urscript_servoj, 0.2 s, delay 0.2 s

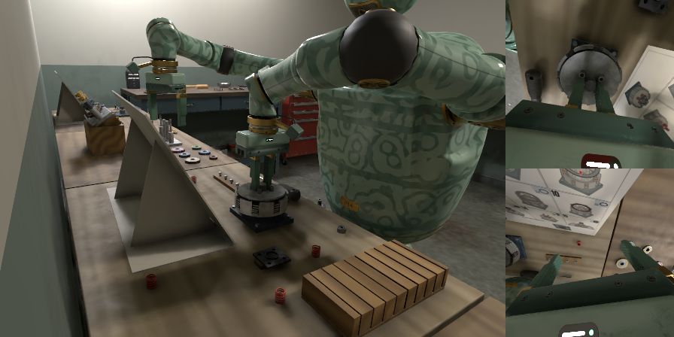R joints 122 64 -96 99 -123 123 -28, 501 -368 189, 1 0 -100, 36 -93 1, 110. L joints 116 2 -103 104 126 -90 37, 388 -57 82, 1 1 -100, 100 1 1, 21. Torso joints 237. Base. Camera 764 516 342, -50 -81 -31, -86 52 2
servoj([2.1230, 1.1170, -1.6824, 1.7348, -2.1481, 2.1493, -0.4877]) # right
rq_move(0) # right
servoj([2.0198, 0.0277, -1.7971, 1.8135, 2.2027, -1.5659, 0.6381]) # left
rq_move(206) # left
set_torso([0.237])
set_base([0.000, 0.000, 0.0000])

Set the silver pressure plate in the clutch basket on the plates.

servoj([1.9999, 0.0237, -1.8096, 1.8125, 2.1751, -1.5536, 0.6397]) # left
rq_move(255) # left
set_base([0.000, 0.000, -0.0001])
